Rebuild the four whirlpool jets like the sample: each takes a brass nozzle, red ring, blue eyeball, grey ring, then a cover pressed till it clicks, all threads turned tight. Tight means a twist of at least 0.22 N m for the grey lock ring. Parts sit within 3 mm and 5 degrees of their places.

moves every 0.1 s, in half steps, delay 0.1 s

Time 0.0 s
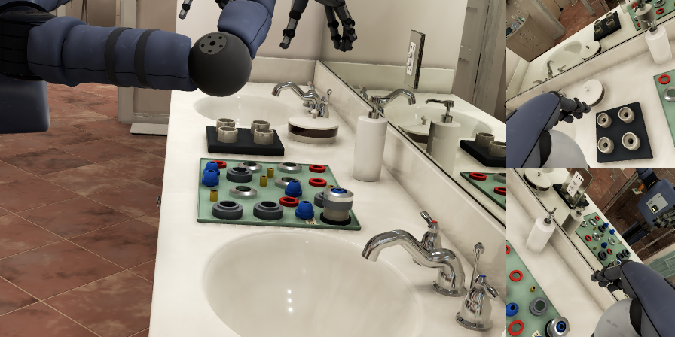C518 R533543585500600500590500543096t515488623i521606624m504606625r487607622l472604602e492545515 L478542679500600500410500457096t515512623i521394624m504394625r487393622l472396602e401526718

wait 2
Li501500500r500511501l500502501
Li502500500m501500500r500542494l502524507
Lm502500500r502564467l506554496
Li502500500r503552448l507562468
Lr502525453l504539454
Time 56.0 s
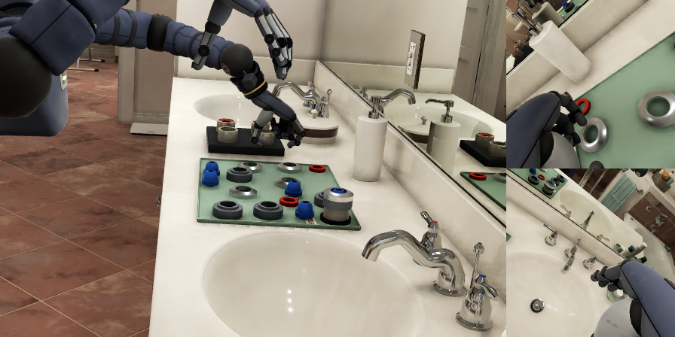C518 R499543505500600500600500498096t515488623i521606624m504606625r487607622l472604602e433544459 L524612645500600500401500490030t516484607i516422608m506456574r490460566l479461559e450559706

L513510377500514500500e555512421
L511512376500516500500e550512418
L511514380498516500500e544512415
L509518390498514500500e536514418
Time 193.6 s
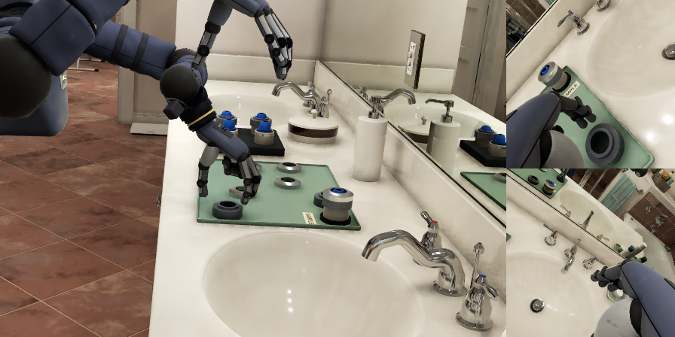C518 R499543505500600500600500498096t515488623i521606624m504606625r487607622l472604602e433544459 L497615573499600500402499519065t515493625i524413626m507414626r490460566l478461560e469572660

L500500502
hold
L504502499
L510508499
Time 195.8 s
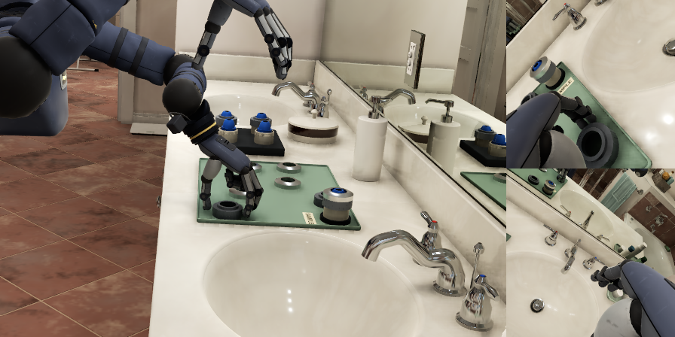C518 R499543505500600500600500498096t515488623i521606624m504606625r487607622l472604602e433544459 L499621573499600500402500518060t516491625i524415626m507417626r490460566l478461560e469575659

Lt499496500m500505500
Lt500496500m500506500
Lt500501500i500503500m500500499
Li500504499
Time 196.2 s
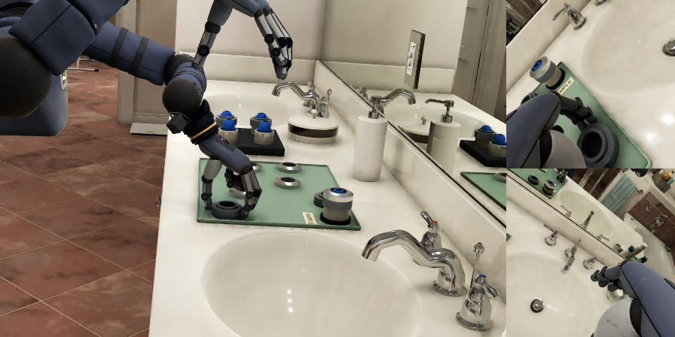C518 R499543505500600500600500498096t515488623i521606624m504606625r487607622l472604602e433544459 L499621573500600500402500518054t515489625i524418626m507421626r490460566l478461560e469575659

hold
Li500506500
Li500505500
Lt500496500i500501500m500501500
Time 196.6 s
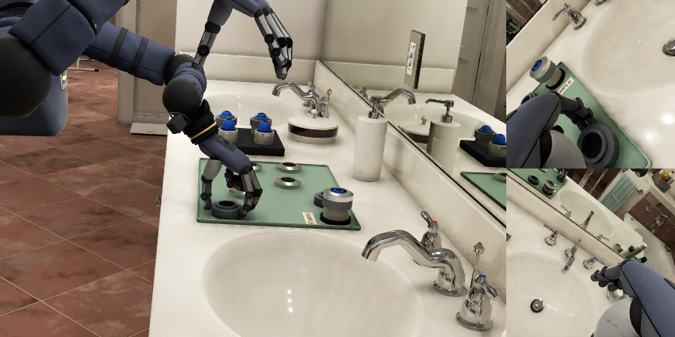C518 R499543505500600500600500498096t515488623i521606624m504606625r487607622l472604602e433544459 L499621573499600500402500518054t515490625i524422626m507420625r490460566l478461560e469575659

Lt501488499i499502499m500504499r500499498l501499498
Lt501481498i499505499m500507499r500500497
L499492504t501482498i499508499m500508499l501500497
L499480510500498498500t501482498i499511499m499509499r500500497l501500497
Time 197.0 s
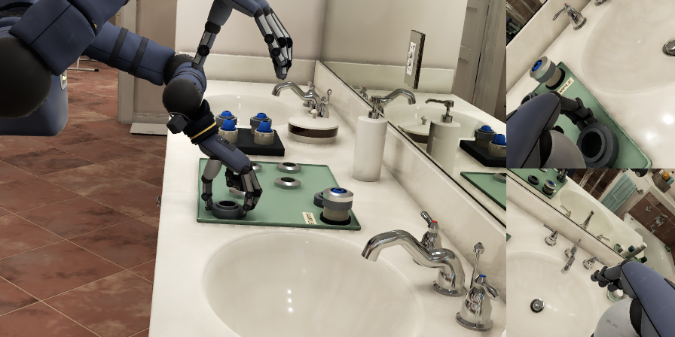C518 R499543505500600500600500498096t515488623i521606624m504606625r487607622l472604602e433544459 L499621573499600500402499518051t515487624i524421625m507421625r490460564l479460558e468575659

L498468526500488498500m499510499r500500497
L499462550500476500500m500510498r500500497l500500498e502480527
L499460579500464500500m500509498r500500497l500500498e498482542
L498462603500454500500e492488557
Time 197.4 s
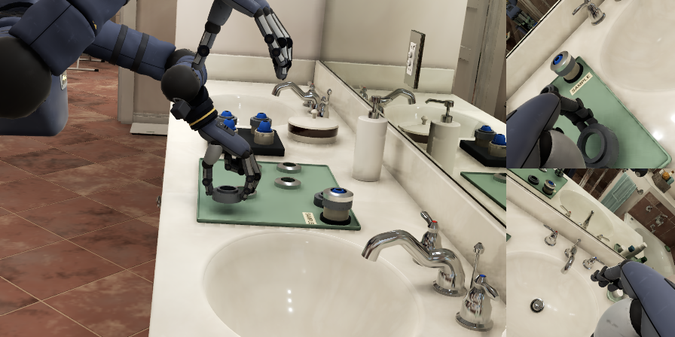C518 R499543505500600500600500498096t515488623i521606624m504606625r487607622l472604602e433544459 L498614581500600500400500506050t515488625i523422625m506422625r490460561l479461555e469573662

L498466617500448502500r500499497l500499498e491474567
L499470625500446502500e490450573
L499472625502446500500e490424575
L497476625502446500500r499499499l500499498e484410574
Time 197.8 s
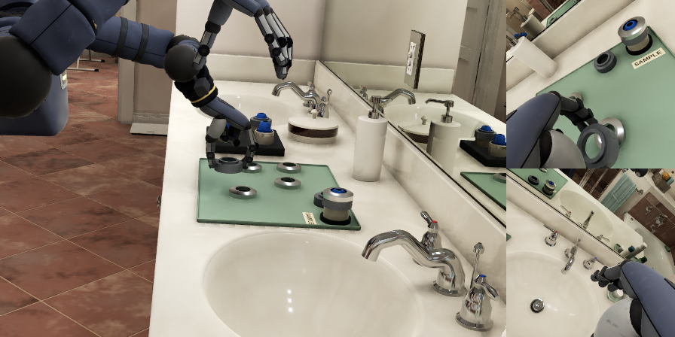C518 R499543505500600500600500498096t515488623i521606624m504606625r487607622l472604602e433544459 L498607606500600499405500468050t515488625i523422625m506422625r490459558l479460553e467566677

Re500502500 L497480625502446500500e476400571
Re504506501 L497482627502446502500e468398568
L498482627502446502500r500499499l500499499e461402559
L498482627500446500500e454428558
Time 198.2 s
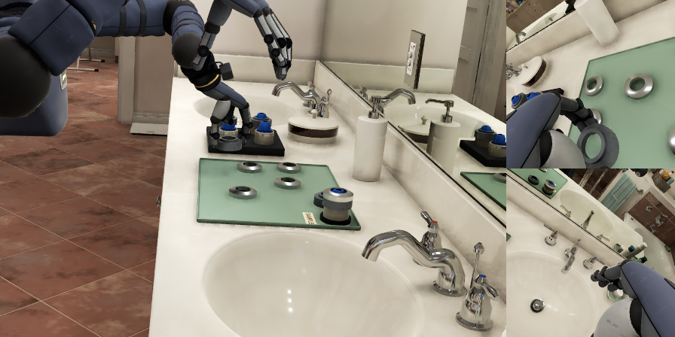C518 R499543505500600500600500498096t515488623i521606624m504606625r487607622l472604602e432544459 L497603633500600500425500434050t515488625i523423625m506422625r490459557l478459551e462547692

L497486627500446500500e447448559
L497490627500446502500e446468557
L498490627502446502500e448488551
L498494627502446500500e449502549
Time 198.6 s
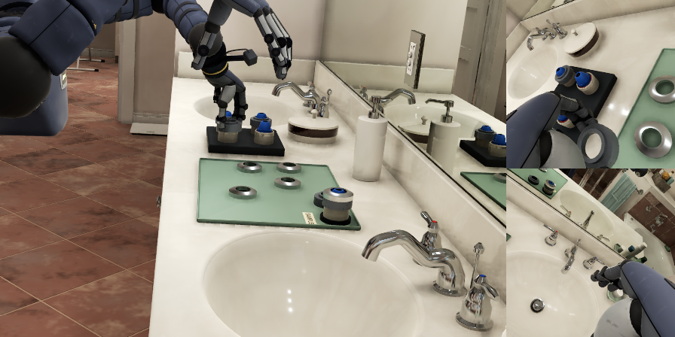C518 R499543505500600500600500498096t515488623i521606624m504606625r487607622l472604602e433544459 L497600660500600499457499410050t515488625i523423625m506422625r490458556l478458551e451534705

L498498619502450500500e452506544
L497502609502454500500e459508535
L498508589500462500500e468510526
L499514566500470500500
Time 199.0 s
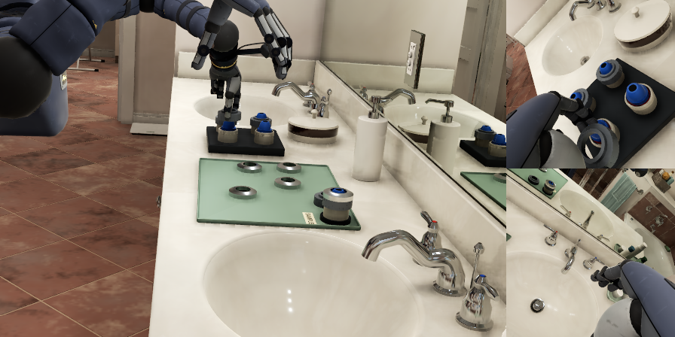C518 R499543505500600500600500498096t515488623i521606624m504606625r487607622l472604602e433544459 L496600685500600500492500400050t515488625i523423625m506422625r490458556l478458551e440535715

L498514540502480500500
L500506516
hold
hold
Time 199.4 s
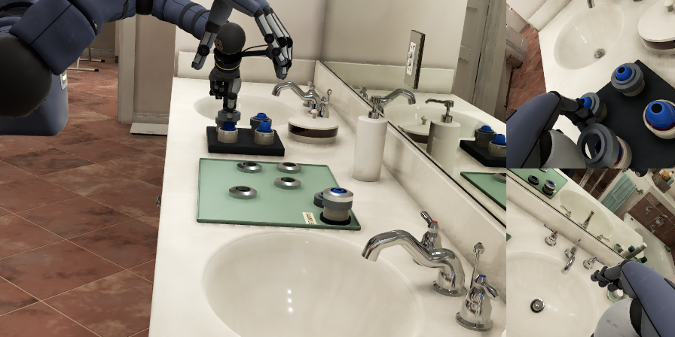C518 R499543505500600500600500498096t515488623i521606624m504606625r487607622l472604602e433544459 L496602692500600500504500400050t515488625i523423625m506422625r490458556l478458551e437537717

hold
hold
L500516502
L498532502
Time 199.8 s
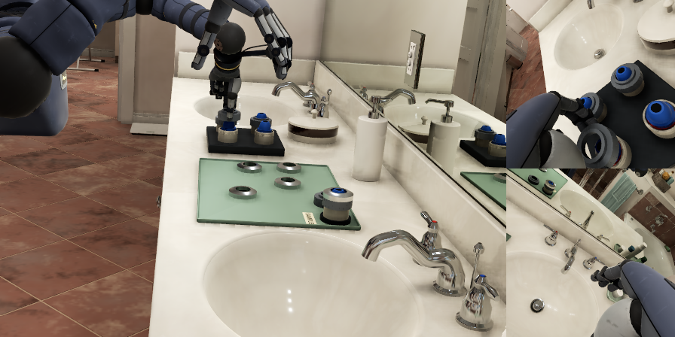C518 R499543505500600500600500498096t515488623i521606624m504606625r487607622l472604602e433544459 L496602692500600500504500400050t515488625i523423625m506422625r490458556l478458551e437537717

L498534502
L500526500
L500518500t500482498r500499500
L500512500
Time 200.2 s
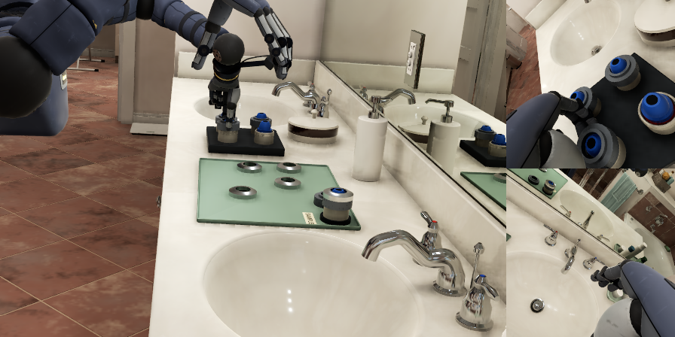C518 R499543505500600500600500498096t515488623i521606624m504606625r487607622l472604602e433544459 L496609692500600500504500400050t515488625i523423625m506422625r490458556l478458551e438540717

hold
L498504500500508500500
L500504500500548500500e469492520
L500504500498592500500
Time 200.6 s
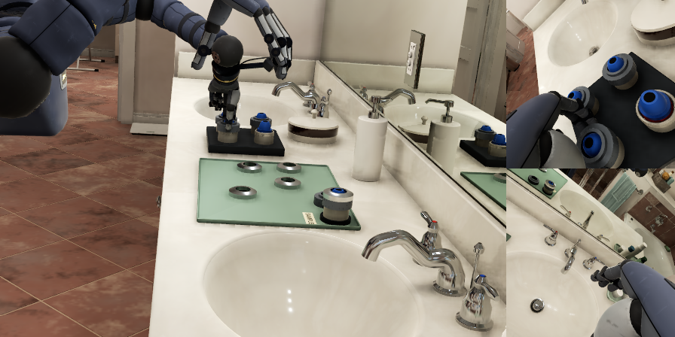C518 R499543505500600500600500498096t515488623i521606624m504606625r487607622l472604602e433544459 L496609692500600500497500400050t515488625i523423626m506422625r490457556l478458551e438541717

L500504500500614500500e411496548
L500504500500618500500
L500504500500618500500
L498504500500614500500
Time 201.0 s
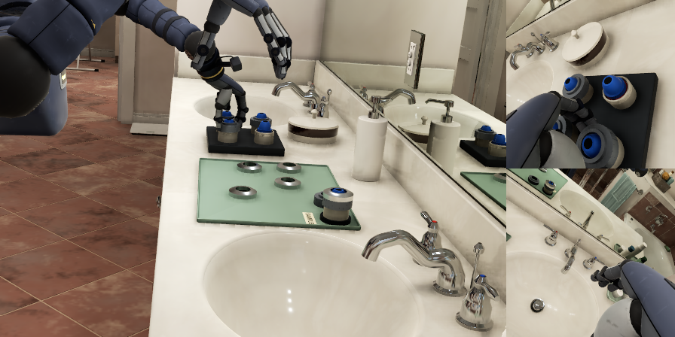C518 R499543505500600500600500498096t515488623i521606624m504606625r487607622l472604602e432544459 L496609692500600500426499433050t514488625i523423626m506422625r490457556l478458551e421540726

L498504500500600498500e425508518
L498504500500586498500
L498504500500580500500
L500504500498574500500
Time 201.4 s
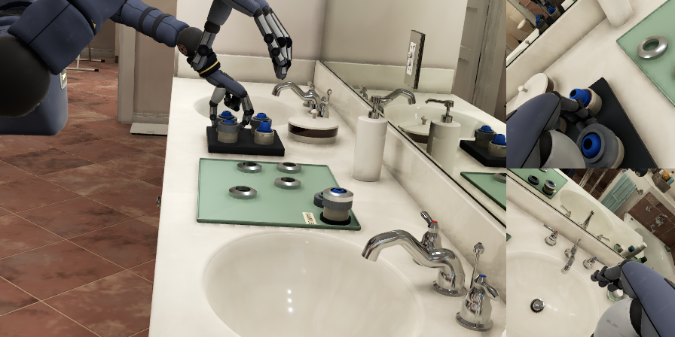C518 R499543505500600500600500498096t515488623i521606624m504606625r487607622l472604602e432544459 L496609692500600501400500498050t514488625i523423626m506422625r490457556l478458551e405542731

L500504502498570500500
L500504502500568500500
L500504502500570500500
L500504500498572500500e525520497
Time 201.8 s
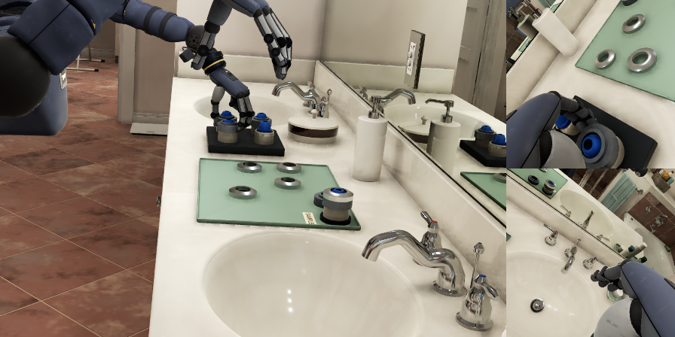C518 R499543505500600500600500498096t515488623i521606624m504606625r487607622l472604602e432544459 L496610692499600501412499547050t515488625i523423626m506422625r490457556l478458551e403542731

L500504500498576500500e531530496
L500504502498582500500
L500504502500598500500
L498504500500612500500
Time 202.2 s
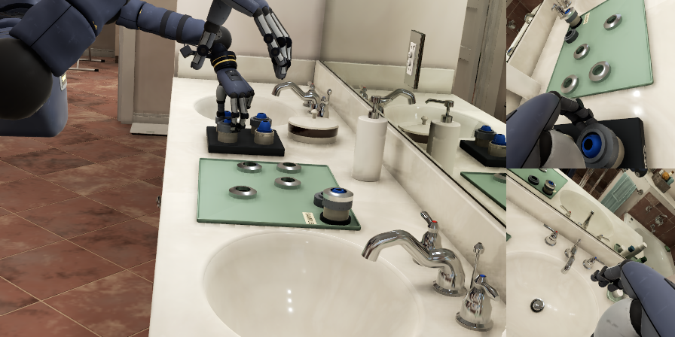C518 R499543505500600500600500498096t515488623i521606624m504606625r487607622l472604602e433545459 L496610692500600500452499588050t515488625i523422626m506422625r490457556l478458551e410547730

L498504500498618500500e598508463
L500504500498620500500
L500504500500620500500
L500504500500606502500e584500449
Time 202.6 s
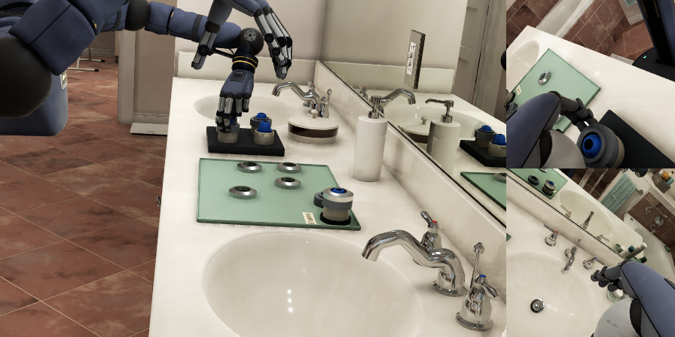C518 R499543505500600500600500498096t515488623i521606624m504606625r487607622l472604602e433544459 L496610691501600500536500593050t515488625i523423626m506422625r490457556l478458551e429549723

L500502500500562502500
hold
hold
hold
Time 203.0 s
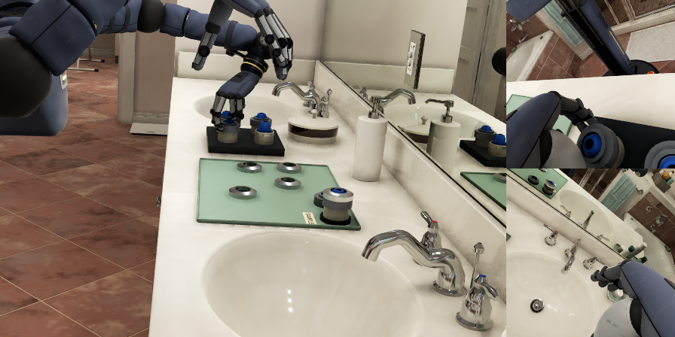C518 R499543505500600500600500498096t515488623i521606624m504606625r487607622l472604602e433544459 L496610692501600500568500574050t515488625i523423626m506423625r490457556l478458551e439548716

Lt500488499i500506499m500505499
L500500500500492502500t500497500i500501500m500501500
L500500500500452500500t500501500i500499500m500499500
L502500500500410500500t501502500i500497500m500498500e436500542
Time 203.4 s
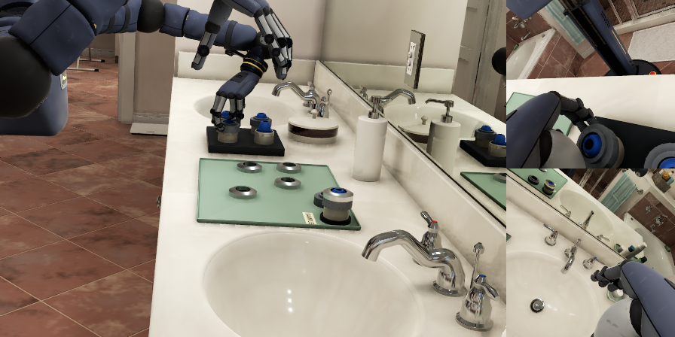C518 R499543505500600500600500498096t515488623i521606624m504606625r487607622l472604602e433544459 L495610692500600500566500575051t515488625i524422626m506422625r490457556l478458551e439548716

L500500502500388500500t501503500i500496500m500497500
L500498502500382500500m500497500
L500498500498382498500t500501500e397492542
L500498500498384498500
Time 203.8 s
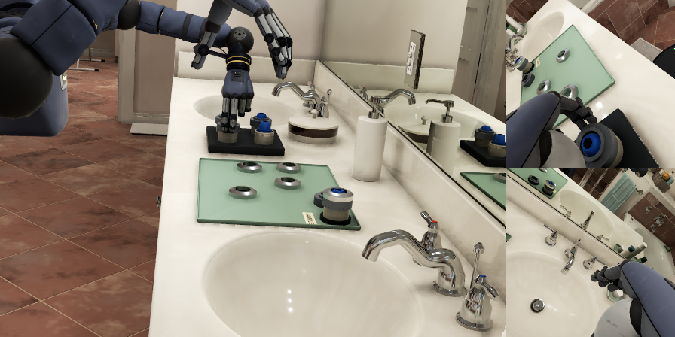C518 R499543505500600500600500498096t515488623i521606624m504606625r487607622l472604602e433544459 L496610692499600501486499599058t515491625i524418626m506418625r490457556l478458551e423549726

L500498500498398498500t500499500i500499500m500499500r500501502l500502504
L500500498500414498500r500502506l500501503
L502498498500422500500m500499500r500501504l501502506
L502500500498426500500t500499500r500501503
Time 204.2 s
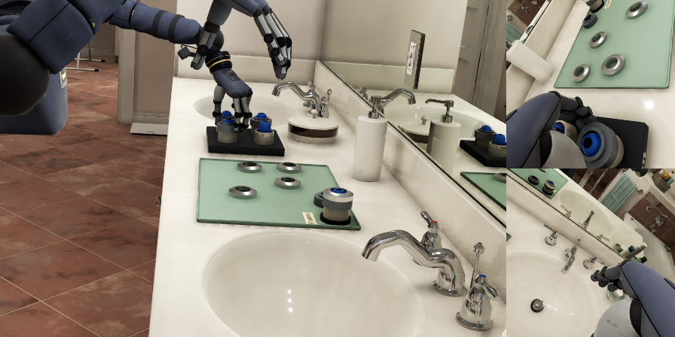C518 R499543505500600500600500498096t515488623i521606624m504606625r487607622l472604602e432544459 L496610692500600501424499565059t516491625i524417626m506417625r490459560l478459554e406547731

L500500500500428500500r500500502l500500503
L498500500500430500500l500500502
L500500500500428500500r500500502l500500502
L502500500500424500500r500500502
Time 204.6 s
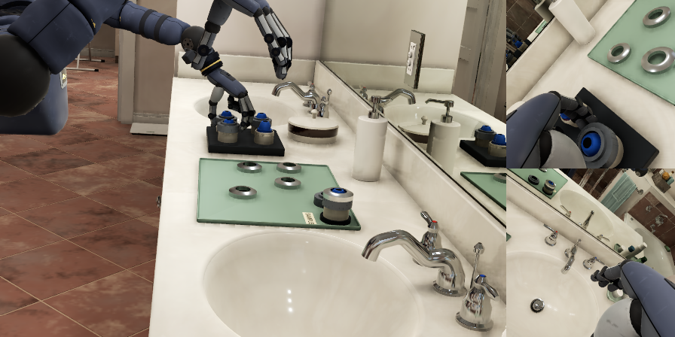C518 R499543505500600500600500498096t515488623i521606624m504606625r487607622l472604602e432544459 L496610692499600500402499518058t516490625i524417626m506417625r490459562l478460558e401546731

L504498501500420498500r500500502e531498494
L502498502500412500500r500500502
L502500502500400500500l501501501e575494482
L502500500502388500500
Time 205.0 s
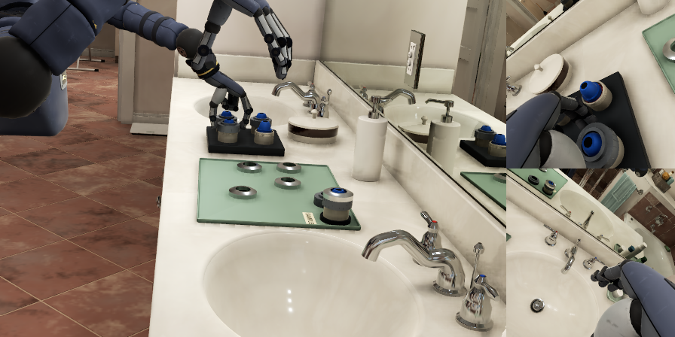C518 R499543505500600500600500498096t515488623i521606624m504606625r487607622l472604602e433544459 L496610692500600499410499457058t516490625i524417626m506417625r490459565l478460559e407546730

L500500500502384500500r500501501
L500500500500382502500e603500456
L500502500500382502500
L498500500502408502500
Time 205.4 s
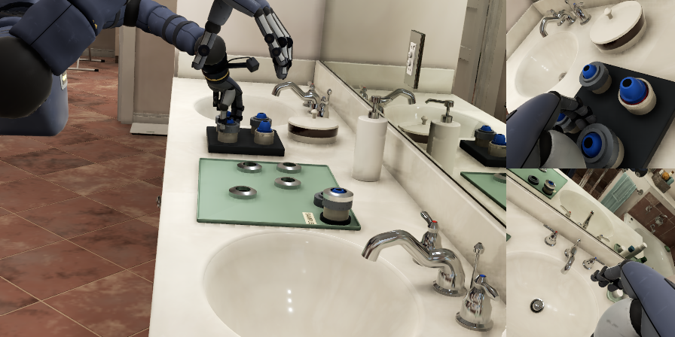C518 R499543505500600500600500498096t515488623i521606624m504606625r487607622l472604602e433544459 L496609692501600499473500404058t516490625i524417626m506417625r490460566l479461560e428546723

L496500499502454502500
L498500500500486502500
hold
hold
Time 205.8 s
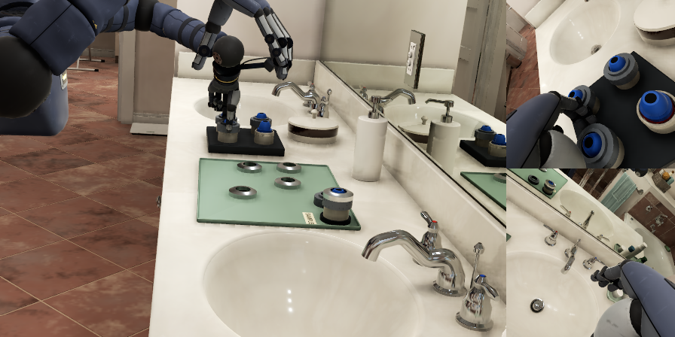C518 R499543505500600500600500498096t515488623i521606624m504606625r487607622l472604602e433544459 L496610692500600500504500400058t516490625i524417626m506417625r490460566l479461560e437548718

hold
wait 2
L500500500
hold
hold
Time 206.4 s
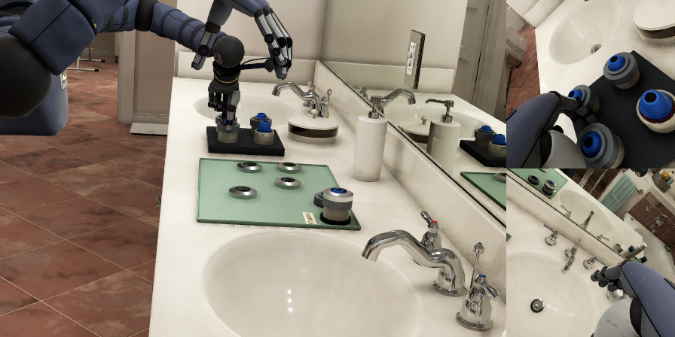C518 R499543505500600500600500498096t515488623i521606624m504606625r487607622l472604602e433544459 L496610692500600500504500400058t516490625i524417626m506417625r490460566l479461560e437548718

Lt499497500i500504500m500504500
L500500500500510500500t499496500i500505500m500505500
L500500500500550500500t500496500m500505500e467488522
L500500500500590500500t500501500i500502500m500501500
L500500500500612500500t500495499i499502499m500502499
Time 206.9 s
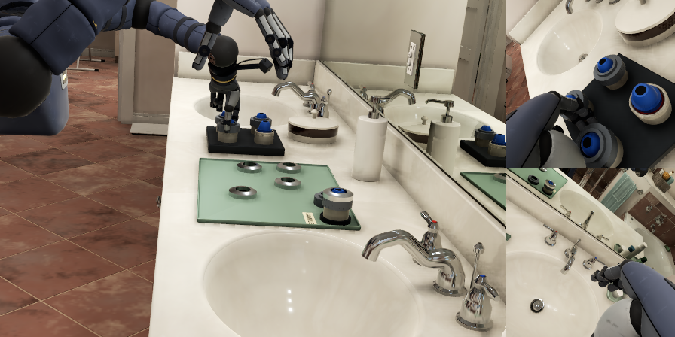C518 R500543505500600500600500498096t515488623i521606624m504606625r487607622l472604602e432544459 L496610692500600500479500402053t515488625i524421626m506420625r490460566l479461560e434547720

L498500500498616500500t500489499i499504499m500505499r500500497l500500498e397496544
L500500500498616500500t500484498i499507499m500506499l501500497
L500498500500612498500m500506499r500500497e403498527
L500498500500600498500t499485498i500508499m500508499r500500497l501499497
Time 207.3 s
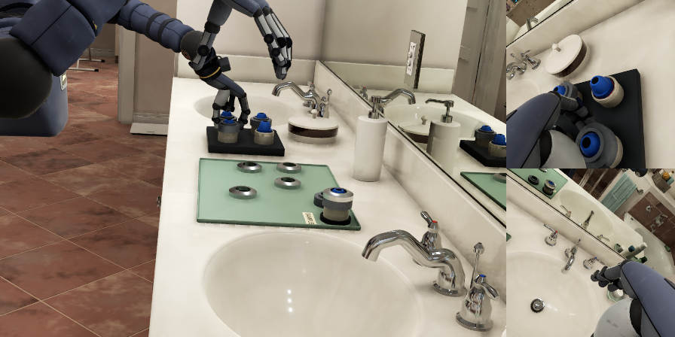C518 R499543505500600500600500498096t515488623i521606624m504606625r487607622l472604602e433545459 L496610692499600500413499451051t516487624i523421625m506421625r490460563l479461558e415546728

L500498500498588498500r500500497
L500500500498580500500r500500497l500500498
L502500502498574500500r500500497l500500498e482494501
L502498502498570500500
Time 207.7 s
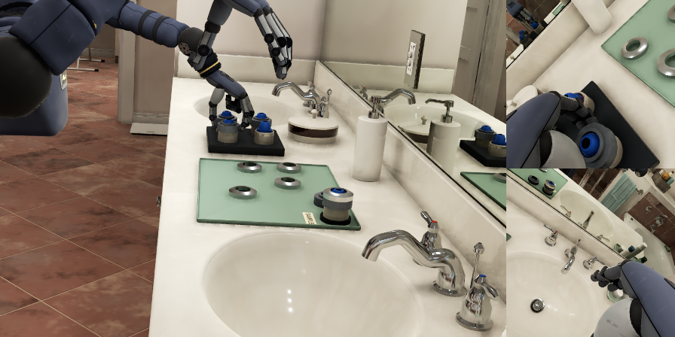C518 R499543505500600500600500498096t515488623i521606624m504606625r487607622l472604602e433544459 L496610691499600501401499513050t515487624i524422625m506421625r490460560l479461555e403546731

L502498500498570500500r500499497l500499498
L502498500498572500500
L502498500498574498500
L502498500500574498500t499485498r499499499l500499499
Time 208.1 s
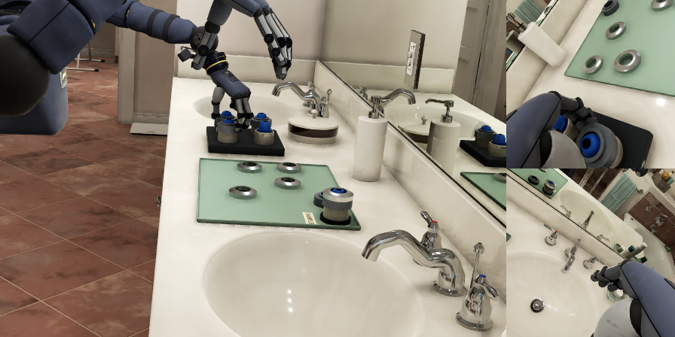C518 R499543505500600500600500498096t515488623i521606624m504606625r487607622l472604602e432544459 L496610692500600500421500561050t516487624i524422625m506421625r491459557l479460553e404545731

L500498500500584500500
L500500500500600502500
L502500500500614502500t498485498r500498499l500499499
L500498500500618500500
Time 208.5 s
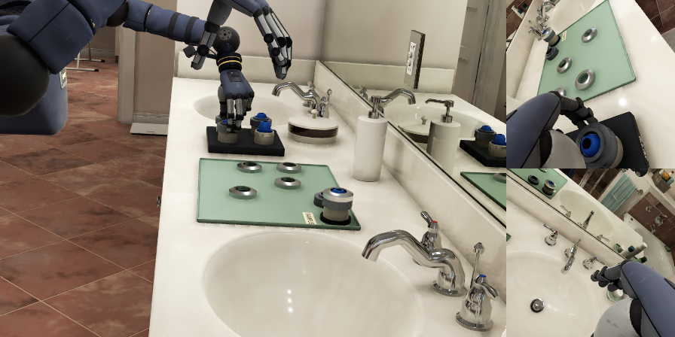C518 R499543505500600500600500498096t515488623i521606624m504606625r487607622l472604602e432544459 L496610692500600500476500597050t516487624i524422625m506421625r490459557l478459552e415548728

L500498500500620500500e599504453
L500498498500620502500
L502498498502596502500
L502498498502550502500
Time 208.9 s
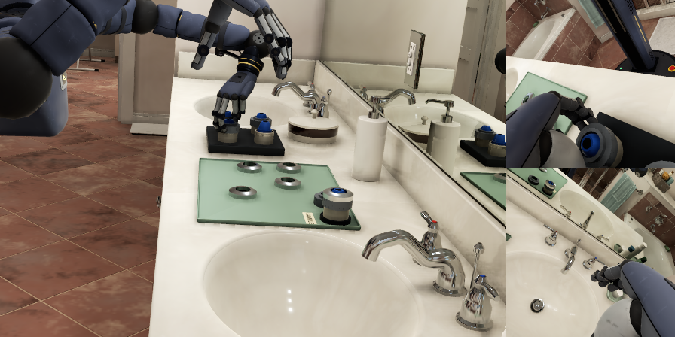C518 R499543505500600500600500498096t515488623i521606624m504606625r487607622l472604602e433544459 L496610692501600499558500582050t515487624i524422625m506421626r490457556l478458551e435550719

L500498498502516502500
hold
hold
Lt499492499i499504500m500504499
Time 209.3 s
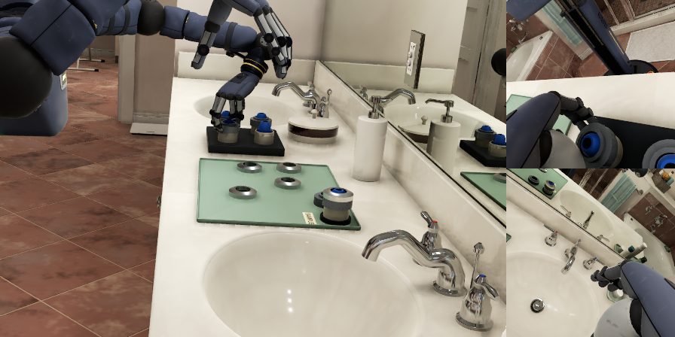C518 R499543505500600500600500498096t515488623i521606624m504606625r487607622l472604602e433544459 L496610692500600500568500574050t515487624i524422625m506421626r490457556l478458551e440550716

L500498498500492500500t500499500i500501500m500501500
L500498498500452500500t500501500i500499500m500499500e469494522
L500500498500408500500t500502500i500497500m500497500
L500500500500386500500t500503500i500496500m500496500
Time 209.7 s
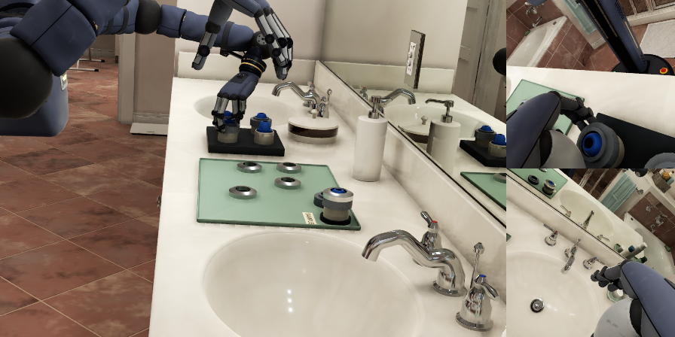C518 R499543505500600500600500498096t515488623i521606624m504606625r487607622l472604602e433544459 L496610691500600500549500587054t515489624i524420625m506420626r490457556l478458551e437550718

L498498502500382500500m500497500e400494549
L498498502500382500500t501502500
L500500500498384500500t501500500m500499500r500501504l501502502
L500500500498398500500t500499500l500501503
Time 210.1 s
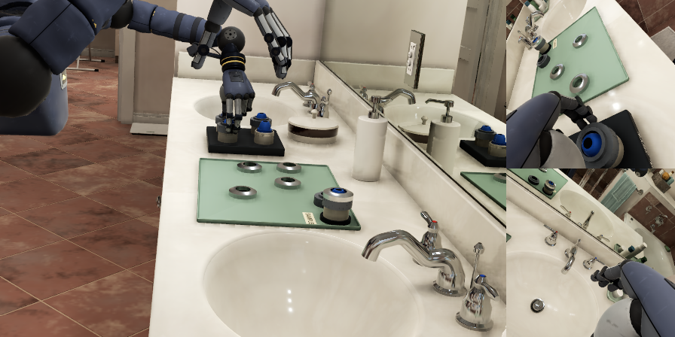C518 R499543505500600500600500498096t515488623i521606624m504606625r487607622l472604602e433544459 L496610692499600501465499594059t515491624i524417625m506417626r490457556l478458551e418549728

L500498500498412498500i499500500r500502507l501502506
Re502500500 L500500500500420498500l500500504e454486508
L500500500500424500500t500499500r500500503l500501502
L500498498500428500500r500500502l500500502
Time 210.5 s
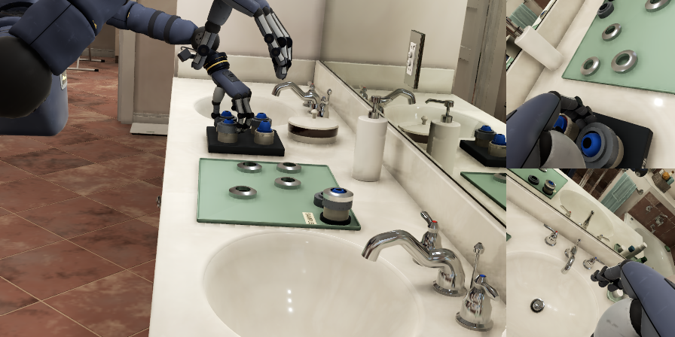C518 R499543505500600500600500498096t515488623i521606624m504606625r487607622l472604602e433544459 L496610692500600500416500554059t515491624i524417625m506416626r490459563l478460557e404547731

L498500500500428500500r500500502
L500500500500426500500
L502500500500424500500l500500501
L502500502500420500500r500501501
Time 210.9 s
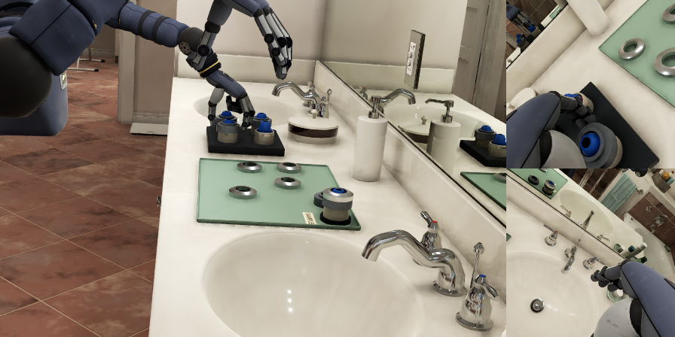C518 R499543505500600500600500498096t515488623i521606624m504606625r487607622l472604602e433544459 L496610692499600500400499503058t515490624i523417625m506416626r490459565l478460558e402546731

L502500502500410500500
L502500500500398500500l501500501
L502500500502388500500e597500473
L500500502502384500500l501501501
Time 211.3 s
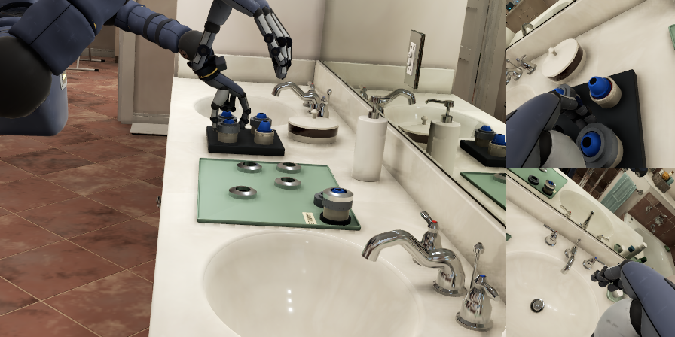C518 R499543505500600500600500498096t515488623i521606624m504606625r487607622l472604602e433544459 L496610692500600499421499438058t515490624i523417625m506416626r490460566l479460559e412547729

L500500500502382500500e605504456
L498502500500382502500e598504449
L500500500500412502500
L498500500502458502500e533498480
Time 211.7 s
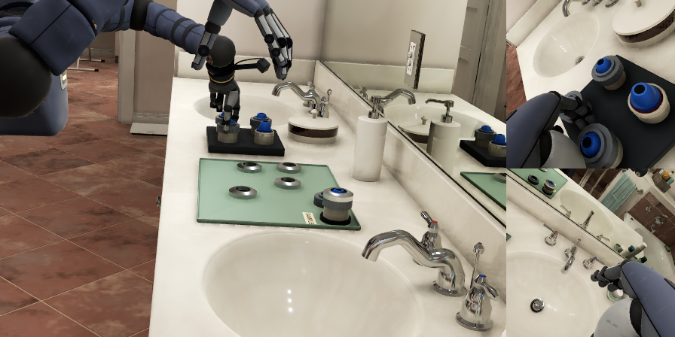C518 R499543505500600500600500498096t515488623i521606624m504606625r487607622l472604602e433544459 L496610692501600500494500400058t515490624i523417625m506416626r490460566l479461560e433548720

L498500500
hold
hold
hold
